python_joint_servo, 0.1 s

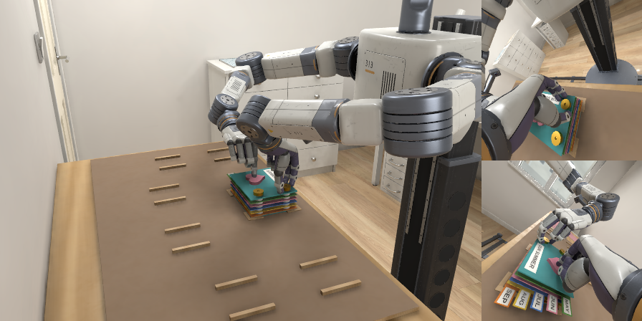R joints 75 51 -91 108 140 -33 -73, 460 -34 76, 0 51 -86, 0 86 51, 0, tips 21 44 81, 17 50 125, 6 43 75, -10 40 66, -22 39 60. L joints 93 33 -102 101 130 -71 -83, 412 50 74, -2 -2 -100, 76 65 -3, 30, tips 16 -24 125, 24 -69 126, 6 -69 126, -10 -40 66, -22 -39 60. Torso joints 659. Base. Camera 815 876 518, -31 -87 -39, -94 34 -2
right.servo_j([1.301, 0.897, -1.591, 1.878, 2.452, -0.584, -1.274])
right.gripper.move(0.000)
right.move_thumb(0.021, 0.044, 0.081)
right.move_index(0.017, 0.050, 0.125)
right.move_middle(0.006, 0.043, 0.075)
right.move_ring(-0.010, 0.040, 0.066)
right.move_little(-0.022, 0.039, 0.060)
left.servo_j([1.632, 0.575, -1.779, 1.756, 2.271, -1.234, -1.451])
left.gripper.move(0.030)
left.move_thumb(0.016, -0.024, 0.125)
left.move_index(0.024, -0.069, 0.126)
left.move_middle(0.006, -0.069, 0.126)
left.move_ring(-0.010, -0.040, 0.066)
left.move_little(-0.022, -0.039, 0.060)
torso.move(0.659)
base.move(0.000, 0.000, 0.000)

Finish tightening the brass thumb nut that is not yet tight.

right.servo_j([1.299, 0.895, -1.593, 1.873, 2.451, -0.586, -1.275])
right.move_index(0.016, 0.052, 0.125)
left.servo_j([1.626, 0.574, -1.779, 1.746, 2.273, -1.238, -1.460])
left.gripper.move(0.013)
left.move_thumb(0.015, -0.033, 0.125)
left.move_index(0.024, -0.062, 0.126)
left.move_middle(0.006, -0.061, 0.125)
left.move_little(-0.021, -0.039, 0.059)
